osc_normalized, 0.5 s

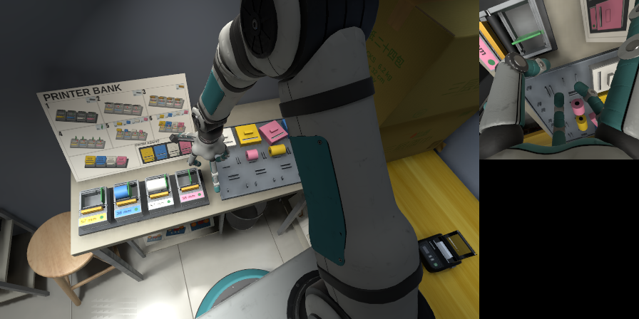R 573 -25 103, 14 -4 -99, 12 -99 6, 52, tips 0 -34 146, 113 -37 129, 20 27 146, -20 27 147, -112 -36 130. Base. Camera 148 174 815, 44 -34 -83, -49 -87 10

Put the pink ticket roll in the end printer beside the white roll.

[-0.023, -0.241, 0.001, 0.079, -0.083, -0.548, 0.35, 0.000, 0.000, 0.000, 0.000, 0.000, 0.000, 0.000, 0.000, 0.000, 0.000, 0.000, 0.000, 0.000, 0.000, 0.000, 0.000, 0.000, 0.000]
